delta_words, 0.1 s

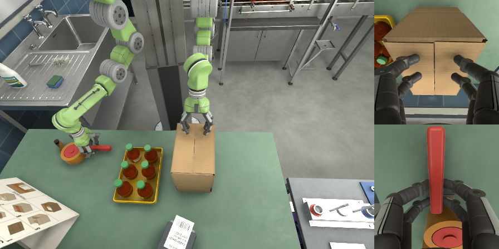R -536 861 474, 0 100 0, 1 0 -100, 15, tips 18 -16 146, 18 15 147, -18 15 146, -18 -16 146. L 7 644 431, -4 94 -34, 100 0 -9, 56, tips 19 36 147, 18 -36 146, -18 -35 147, -18 36 147. Base. Camera 897, -4 82 58, 100 5 0

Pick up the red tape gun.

R right 1 up 4 near 1 tipaway 0 close 15t500533481i500454468m500457470r500545469 L down 10 tipaway 0 close 15t501498500i500503501m500500500r500500500 B500500500
